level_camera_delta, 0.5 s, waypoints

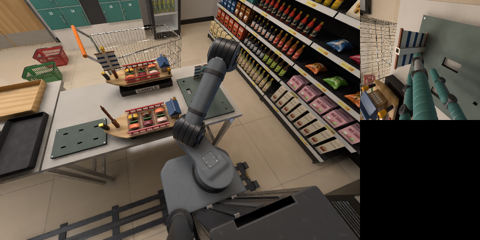R 179 607 776, -21 72 66, 92 37 -12, 46. Base. Camera 727, 0 85 53, 100 0 0

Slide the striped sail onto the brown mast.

R512512515502497497500 B500500500
